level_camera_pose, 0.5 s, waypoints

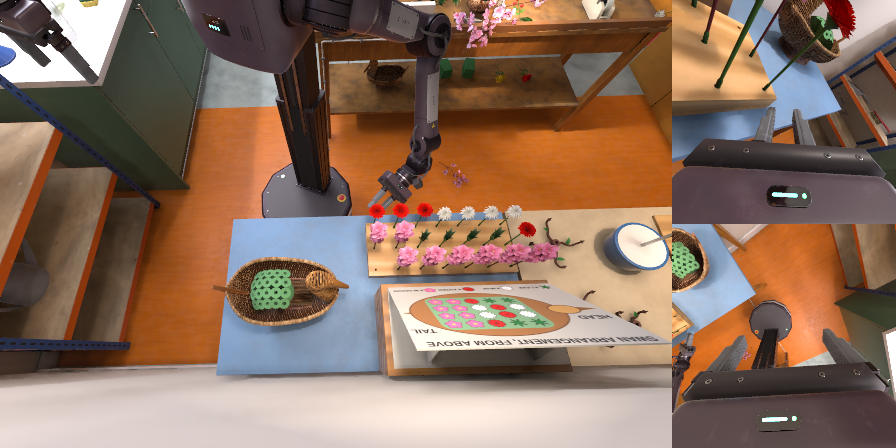R -530 423 505, -1 100 0, -92 -1 39, 110. L 114 936 441, -69 37 -62, -69 -58 43, 24. Base. Camera 960, -2 92 38, 100 2 0
R368606376499600500408499539110 L528734360431537438431442543024 B500500500

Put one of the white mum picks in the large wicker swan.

L578728362459543420409476533024
